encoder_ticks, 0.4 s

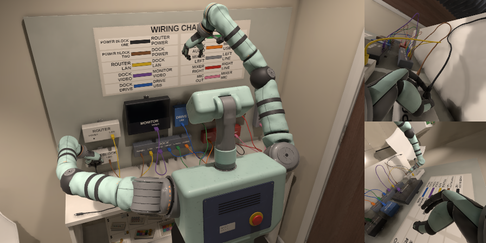R joints 141 42 -63 48 143 -121 2, 523 -81 621, 45 -30 -84, 28 94 -19, 31, tips 13 17 105, 17 61 105, 4 61 105. L joints 64 63 -48 51 143 -83 -82, 623 386 93, 35 0 -94, -1 100 0, 0, tips 16 -30 91, 16 -47 92, 6 -38 52. Torso joints 207. Base. Camera -510 346 921, 82 -30 -48, -34 -94 1
3648,2531,1332,2599,3670,669,2070,31,13,17,105,17,61,105,4,61,105,2775,2761,1497,2632,3680,1098,1117,0,16,-30,91,16,-47,92,6,-38,52,207,0,0,2048

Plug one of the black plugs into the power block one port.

3646,2526,1332,2591,3667,670,2065,31,13,17,104,18,61,106,4,61,105,2797,2734,1497,2569,3683,1073,1102,0,17,-50,77,21,-27,75,6,-38,52,207,0,0,2048
